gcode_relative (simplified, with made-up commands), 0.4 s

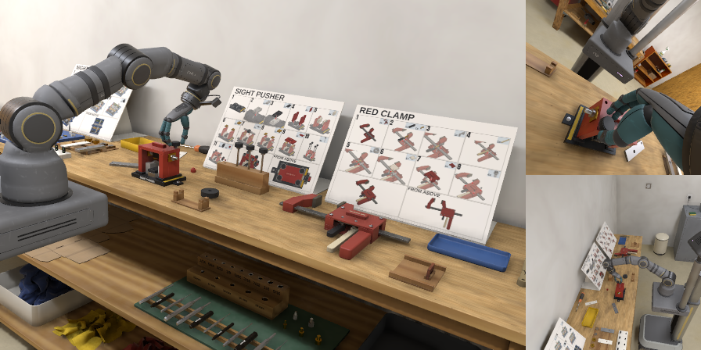R 497 12 120, 0 1 -100, -94 35 0, 30, tips 12 18 105, 20 61 106, 5 60 105. Base. Camera -444 -924 422, 80 53 -28, 57 -82 7

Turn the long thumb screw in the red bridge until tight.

G91 G1 X0.1 Y0.3 Z-0.5 A0.1 B0.0 C-0.4 S17.0
M100 (thumb) 0.1 8.0 0.0
M100 (index) 0.0 -7.0 0.1
M100 (middle) 0.0 -4.9 0.1
